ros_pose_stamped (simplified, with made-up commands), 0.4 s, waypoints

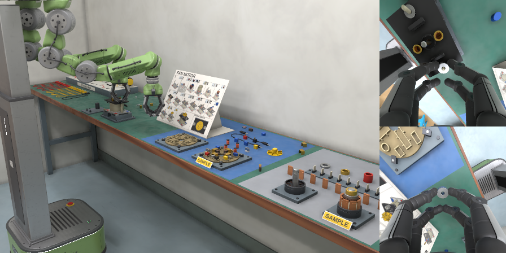R 410 -423 110, -1 0 -100, -86 51 1, 16, tips 19 -16 147, 18 16 146, -18 6 143, -18 -6 143. L 408 -105 120, 0 0 -100, 85 -53 0, 13, tips 24 15 145, 18 -14 145, -18 -12 143, -18 12 143. Base. Camera -642 -2010 641, 60 74 -30, 78 -63 -2
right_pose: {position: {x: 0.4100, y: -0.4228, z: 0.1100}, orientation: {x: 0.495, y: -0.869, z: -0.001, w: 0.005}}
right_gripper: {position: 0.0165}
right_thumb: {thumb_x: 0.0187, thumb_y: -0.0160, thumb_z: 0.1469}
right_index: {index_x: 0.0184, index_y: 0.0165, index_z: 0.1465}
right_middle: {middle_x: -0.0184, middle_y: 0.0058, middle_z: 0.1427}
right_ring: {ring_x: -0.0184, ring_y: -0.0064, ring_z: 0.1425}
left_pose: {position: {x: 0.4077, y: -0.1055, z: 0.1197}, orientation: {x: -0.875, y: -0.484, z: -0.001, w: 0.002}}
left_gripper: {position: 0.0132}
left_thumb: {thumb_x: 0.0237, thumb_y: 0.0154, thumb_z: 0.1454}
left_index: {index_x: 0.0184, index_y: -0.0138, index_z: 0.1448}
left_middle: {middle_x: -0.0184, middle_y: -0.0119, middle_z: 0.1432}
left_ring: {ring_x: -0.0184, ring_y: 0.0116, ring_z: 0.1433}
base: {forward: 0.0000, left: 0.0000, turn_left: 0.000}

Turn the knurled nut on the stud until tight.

right_pose: {position: {x: 0.4096, y: -0.4235, z: 0.1099}, orientation: {x: 0.495, y: -0.869, z: -0.001, w: 0.004}}
right_gripper: {position: 0.0018}
right_thumb: {thumb_x: 0.0190, thumb_y: -0.0042, thumb_z: 0.1420}
right_index: {index_x: 0.0144, index_y: -0.0015, index_z: 0.1395}
right_middle: {middle_x: -0.0184, middle_y: -0.0002, middle_z: 0.1402}
right_ring: {ring_x: -0.0184, ring_y: -0.0009, ring_z: 0.1400}
left_pose: {position: {x: 0.4064, y: -0.1081, z: 0.1197}, orientation: {x: -0.876, y: -0.482, z: 0.000, w: 0.002}}
left_gripper: {position: 0.0262}
left_thumb: {thumb_x: 0.0180, thumb_y: 0.0196, thumb_z: 0.1469}
left_index: {index_x: 0.0184, index_y: -0.0220, index_z: 0.1470}
left_middle: {middle_x: -0.0184, middle_y: -0.0189, middle_z: 0.1462}
left_ring: {ring_x: -0.0184, ring_y: 0.0196, ring_z: 0.1463}
base: {forward: -0.0001, left: -0.0002, turn_left: 0.000}
